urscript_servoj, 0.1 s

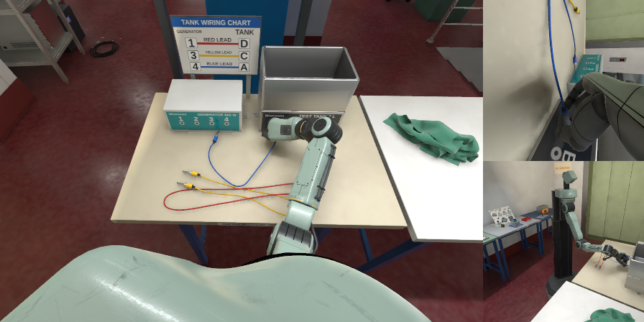R joints -16 27 82 48 -82 -124, 673 336 47, 63 41 -66, -60 80 -7, 0, tips 22 45 128, 24 76 130, 8 54 76, -14 51 68. Torso joints 591. Base. Head 39 55. Camera 86 46 741, 45 37 -81, 63 -78 0
servoj([-0.2775, 0.4769, 1.4399, 0.8437, -1.4276, -2.1615])
rq_move(255)
set_thumb([0.022, 0.045, 0.128])
set_index([0.024, 0.076, 0.130])
set_middle([0.008, 0.054, 0.076])
set_ring([-0.014, 0.051, 0.068])
set_torso([0.591])
set_base([0.000, 0.000, 0.0000])
set_head([0.6818, 0.9523])

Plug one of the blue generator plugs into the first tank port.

servoj([-0.2791, 0.4813, 1.4325, 0.8428, -1.4234, -2.1624])
set_thumb([0.023, 0.052, 0.125])
set_index([0.025, 0.070, 0.128])
set_middle([0.008, 0.053, 0.075])
set_ring([-0.014, 0.051, 0.067])
set_base([0.000, 0.000, 0.0001])
